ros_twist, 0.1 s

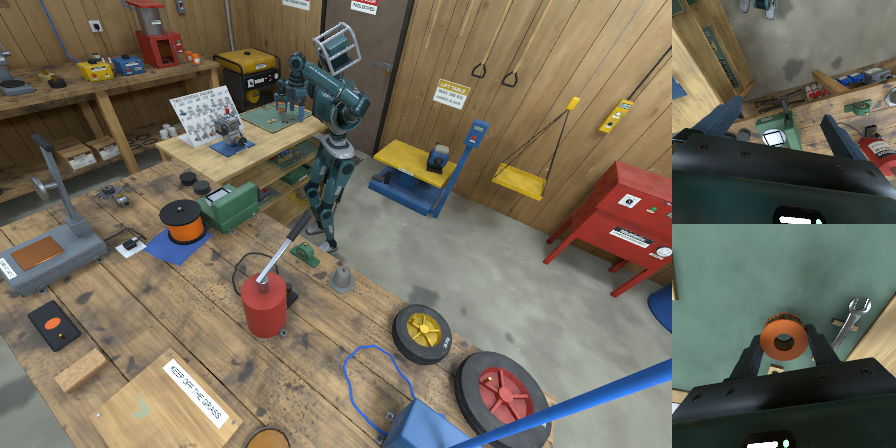R 157 -660 926, 1 -2 -100, -88 47 -2, 58. L 390 357 1351, 0 0 -100, 0 100 0, 110. Base. Camera 802 1532 1887, -37 -62 -69, -90 41 12

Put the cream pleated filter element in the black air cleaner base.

right_twist: {linear: {x: 0.213, y: 0.127, z: 0.060}, angular: {x: -0.23, y: -0.30, z: 0.15}}
right_gripper: {position: 0.053}
left_twist: {linear: {x: 0.000, y: 0.000, z: 0.000}, angular: {x: 0.00, y: 0.00, z: 0.00}}
left_gripper: {position: 0.110}
cmd_vel: {linear: {x: 0.000, y: 0.000}, angular: {z: 0.00}}
